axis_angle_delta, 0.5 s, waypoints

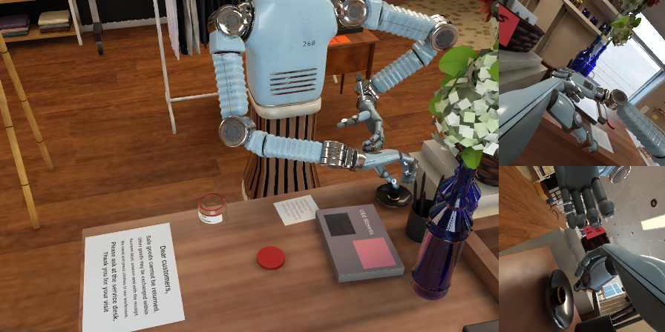R 410 236 62, 42 35 -84, -25 93 26, 16, tips 16 73 127, 25 105 128, 6 105 127, -12 106 122, -28 109 106. L 243 153 132, 25 -95 -20, -97 -26 0, 108, tips 17 -26 127, 25 -152 127, 7 -153 127, -11 -153 122, -27 -154 104. Camera 1380 -442 988, -77 18 -62, 24 97 -2

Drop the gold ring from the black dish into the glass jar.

right position: 0.2 -0.1 -4.1; rotation: -0.74 0.61 -0.29 0.1; thumb: 0.0 0.1 0.0; index: 0.0 0.0 -0.1; middle: 0.0 0.0 0.0; ring: 0.0 0.0 0.0; little: 0.0 0.0 0.0
left position: 0.0 0.0 0.0; thumb: 0.0 0.1 0.0; index: 0.0 0.0 0.0; middle: 0.0 0.0 0.0; ring: 0.0 0.0 0.0; little: 0.0 0.0 0.0
